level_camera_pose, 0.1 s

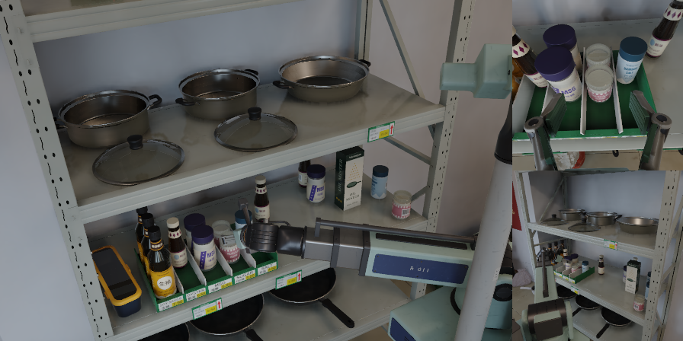R -98 912 1172, -36 54 76, 91 1 42, 80. Base. Camera 1075, -2 51 86, 100 5 0
R475728543464554576591501542080 B500500500

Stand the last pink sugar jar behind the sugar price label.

R492729552483557580598501520079
